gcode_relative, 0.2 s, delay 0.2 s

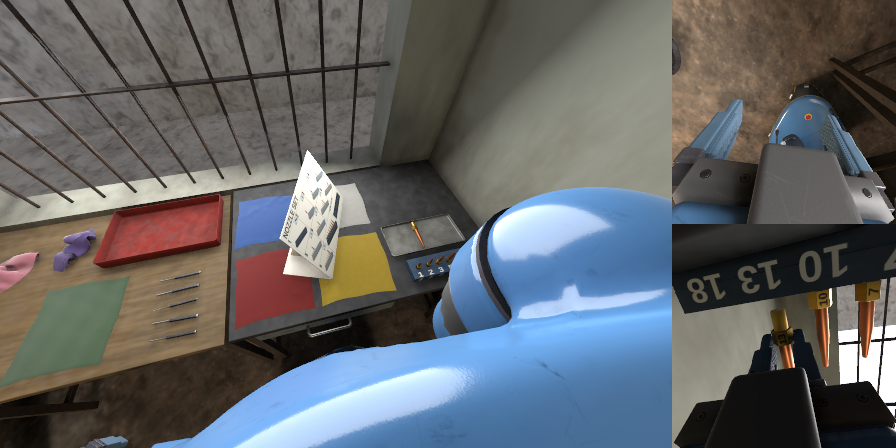R 243 -710 926, 94 -31 -16, 32 95 0, 23. L 180 550 883, 0 0 -100, 71 -71 0, 94. Base. Head -25 54. Camera 97 -31 1661, 53 -24 -81, -41 -91 0

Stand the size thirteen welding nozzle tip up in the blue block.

T1 G91 G1 X0.2 Y0.1 Z-0.7 A0.0 B0.0 C0.0 S0.1
